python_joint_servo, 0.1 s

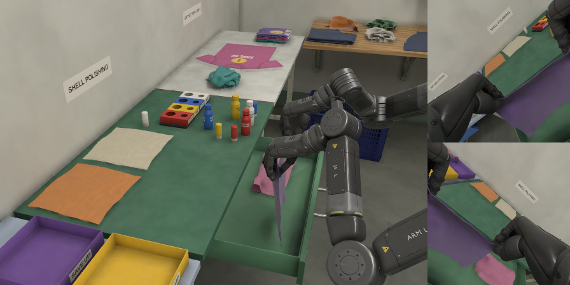R joints 44 37 -35 129 27 -94 45, 476 -165 955, 21 2 -98, 97 9 21, 0, tips 15 36 124, 21 48 125, 4 47 125, -13 47 122, -27 49 109. L joints 50 15 -48 121 12 -104 49, 475 33 955, 20 -2 -98, -97 10 -21, 0, tips 14 -41 125, 21 -53 126, 4 -51 126, -13 -47 122, -28 -49 110. Torso joints 269. Base. Camera 357 923 1553, 27 -82 -50, -95 -30 -1
right.servo_j([0.764, 0.649, -0.614, 2.247, 0.469, -1.647, 0.778])
right.gripper.move(0.000)
right.move_thumb(0.015, 0.036, 0.124)
right.move_index(0.021, 0.048, 0.125)
right.move_middle(0.004, 0.047, 0.125)
right.move_ring(-0.013, 0.047, 0.122)
right.move_little(-0.027, 0.049, 0.109)
left.servo_j([0.875, 0.261, -0.839, 2.107, 0.204, -1.820, 0.853])
left.gripper.move(0.000)
left.move_thumb(0.014, -0.041, 0.125)
left.move_index(0.021, -0.053, 0.126)
left.move_middle(0.004, -0.051, 0.126)
left.move_ring(-0.013, -0.047, 0.122)
left.move_little(-0.028, -0.049, 0.110)
torso.move(0.269)
base.move(0.000, 0.000, 0.000)

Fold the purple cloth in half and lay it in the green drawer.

right.servo_j([0.746, 0.650, -0.628, 2.222, 0.447, -1.609, 0.774])
right.move_thumb(0.016, 0.050, 0.120)
right.move_index(0.020, 0.041, 0.122)
right.move_middle(0.005, 0.043, 0.123)
left.servo_j([0.853, 0.272, -0.848, 2.087, 0.189, -1.778, 0.853])
left.move_thumb(0.016, -0.058, 0.119)
left.move_index(0.020, -0.042, 0.122)
left.move_middle(0.004, -0.046, 0.123)
